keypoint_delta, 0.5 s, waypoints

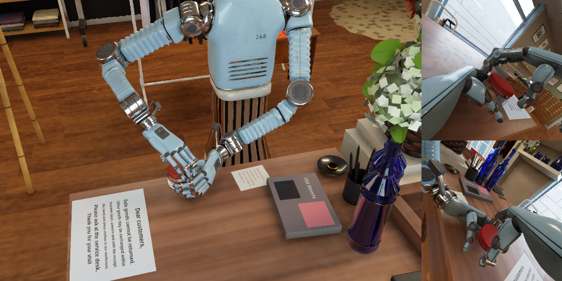R -119 888 1000, -2 100 1, 80 2 -60, 101, tips 16 30 126, 25 148 128, 6 148 128, -11 148 122, -28 151 107. L -120 934 998, -98 19 1, 1 0 100, 81, tips 17 -38 128, 25 -135 128, 7 -136 127, -11 -136 122, -28 -134 106. Camera 988, -1 62 79, 100 2 0

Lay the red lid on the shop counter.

R503498499582502541423498455t500499500i500500500m500501500r500500500 L500502502499499483501499513t500486501i499512500m500507500r500505500
